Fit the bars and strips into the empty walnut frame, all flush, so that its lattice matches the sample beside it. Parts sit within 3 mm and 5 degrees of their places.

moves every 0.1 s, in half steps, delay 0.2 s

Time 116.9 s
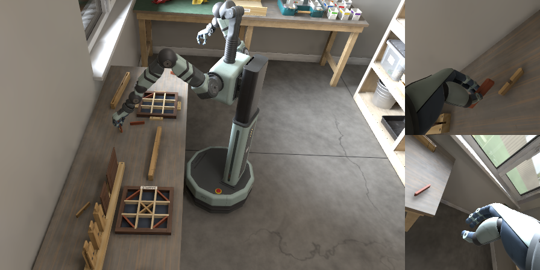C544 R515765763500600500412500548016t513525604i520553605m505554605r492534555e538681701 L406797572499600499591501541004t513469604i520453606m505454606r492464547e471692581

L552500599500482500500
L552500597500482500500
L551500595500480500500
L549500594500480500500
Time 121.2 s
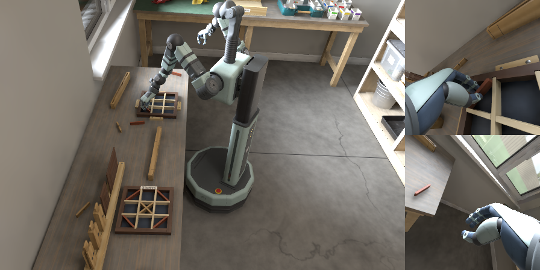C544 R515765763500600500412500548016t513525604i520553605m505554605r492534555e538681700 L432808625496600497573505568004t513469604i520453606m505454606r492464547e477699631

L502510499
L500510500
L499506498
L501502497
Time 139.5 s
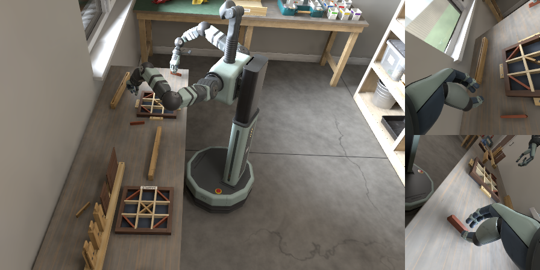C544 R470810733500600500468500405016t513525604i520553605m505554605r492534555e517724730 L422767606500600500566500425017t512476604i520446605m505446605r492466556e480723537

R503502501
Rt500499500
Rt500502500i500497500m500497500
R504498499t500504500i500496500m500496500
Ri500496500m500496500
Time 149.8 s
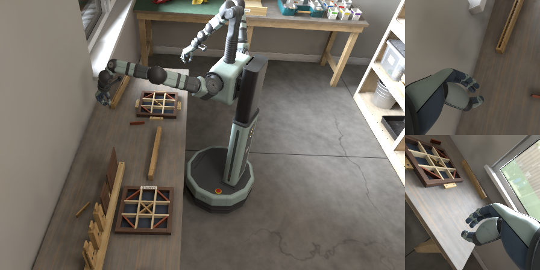C544 R492779723499600499402499480016t513525604i520554605m506554605r492534555e565682727 L387775587528595486584469456017t512476604i520446605m505446605r492466556e459712571

R538474593499524498500e505482471
R537472591500522500500e481476460
R535472590502522499500e481484473
R531476578502520499500e491496492
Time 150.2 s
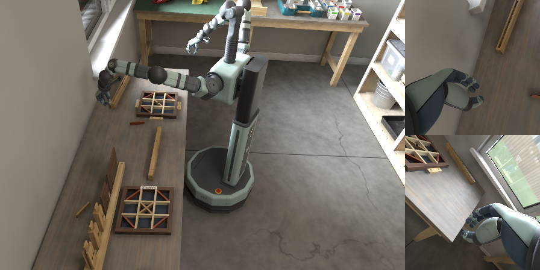C544 R500773744500600499400500498016t512525604i520554605m506554605r492534555e574680725 L387774587527595486584469456017t512476604i520446605m505446605r492466556e459712571

R531480570500516500500e496500501
R526484557500514500500e492502501
R519488540500510500500e485500499
R509492520502506499500
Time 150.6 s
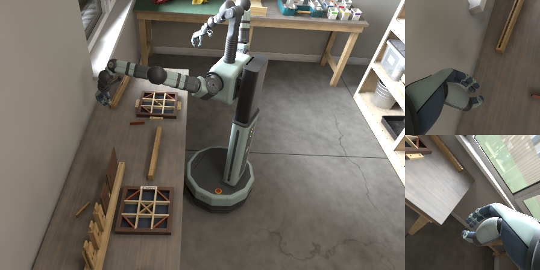C544 R507768761500600500401500511016t512525604i520554605m506554605r492534555e572678721 L387774587528595486584469456017t512476604i520446605m505446605r492466556e459712571

R504498505
R502500499 L502500499
hold
hold
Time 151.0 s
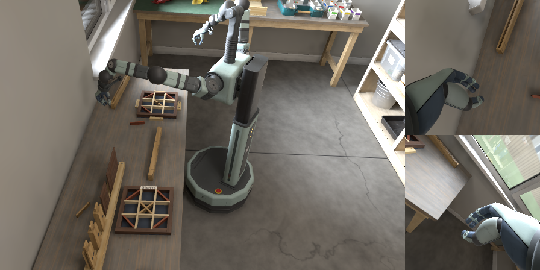C544 R508767764500600500401500515016t513525604i520554605m506554605r492534555e570678721 L387774587528595486584469456017t512476604i520446605m505446605r492466556e459712571

hold
L504498501
L505498503
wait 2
L504498499
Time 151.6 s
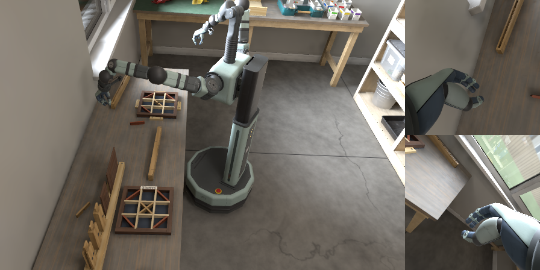C544 R508767764500600500401500515016t513525604i520554605m506554605r492534555e570678721 L387774587527595486584469456017t512476604i520446605m505446605r492466556e460712571

hold
B499501500
B497506500
B493512500
B489519500
B485525500
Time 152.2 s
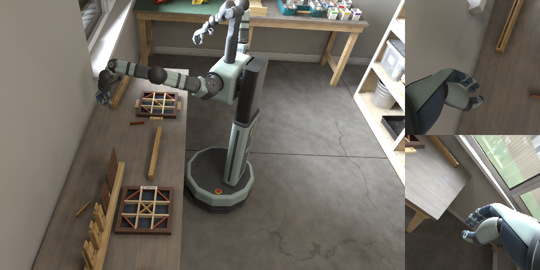C544 R508767763500600500401500515016t513525604i520554605m506554605r492534555e570678718 L387774586527595486584469456017t512476604i520446605m505446605r492466556e460712568

B482531500
B479536500
B476542500
B474546500
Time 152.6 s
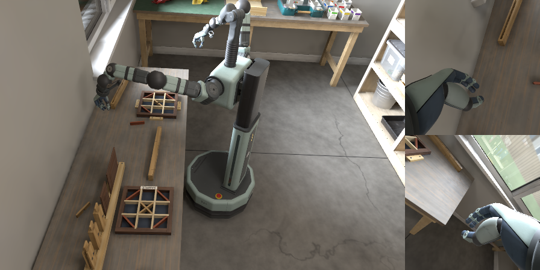C544 R509767752500600500401500515016t513525604i520554605m506554605r492534555e571677707 L388774575527595486584469456017t512476604i520446605m505446605r492466556e460712558

B472549500
B469553500
B467557500
B466559500
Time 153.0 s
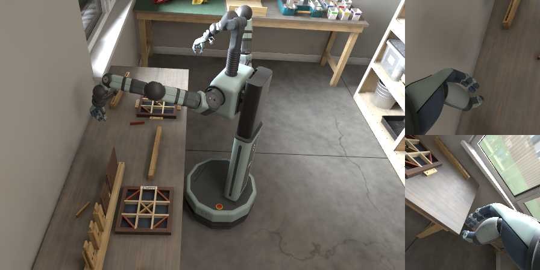C544 R509767729500600500401500515016t513525604i520554605m506554605r492534555e571678685 L388774552527595486584469456017t512476604i520446605m505446605r492466556e460712535

B465561500
B464562500
B464562500
B465561500
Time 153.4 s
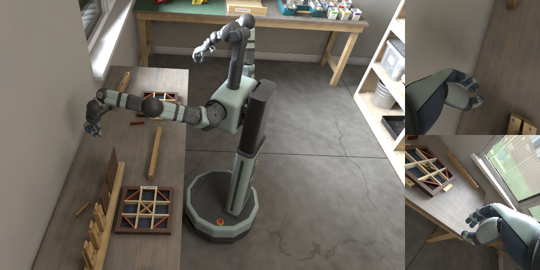C544 R510767699500600500401500515016t513525604i520554605m506554605r492534555e572678655 L389774522527595486584469456017t512476604i520446605m505446605r492466556e461712506

B466560500
B466559499
B467557499
B469554500
